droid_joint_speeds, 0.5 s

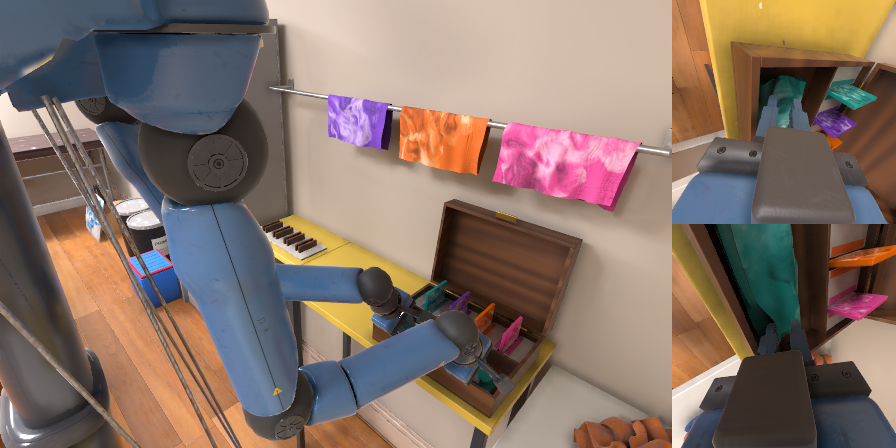R joints 12 2 94 11 -63 -109, 567 -277 50, 57 5 -82, 82 7 57, 20. L joints -43 18 72 -27 -68 143, 550 -92 49, 57 5 -82, 82 7 57, 20. Torso joints 795. Base. Camera -42 -568 693, 55 71 -44, 79 -61 1

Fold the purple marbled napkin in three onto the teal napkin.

[0.05, -0.14, 0.41, 0.01, -0.28, 0.00, 0.79, -0.09, -0.11, 0.42, 0.01, -0.32, -0.06, 0.79, 0.000, 0.000, 0.000, 0.000]
